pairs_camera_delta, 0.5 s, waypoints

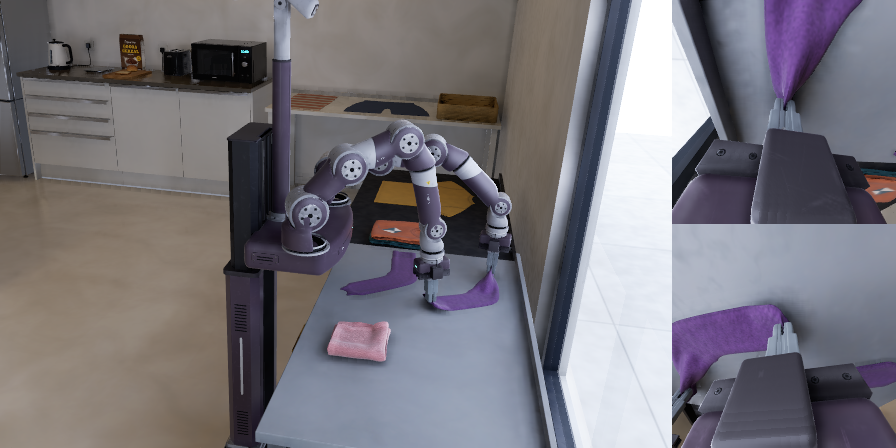R 279 213 1844, 4 92 38, -96 14 -24, 2. L 505 146 2042, -3 93 37, -95 -15 28, 4. Base. Camera 1723, 4 -93 -37

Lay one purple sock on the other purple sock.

R: position x=+44 y=-53 z=-41 rotation rx=-0.1 ry=-10.9 rz=-2.4 grip=-2 | L: position x=-14 y=-67 z=-10 rotation rx=+0.4 ry=-10.3 rz=-3.6 grip=-4 | base forward=+0 left=+0 turn_left=+0.0
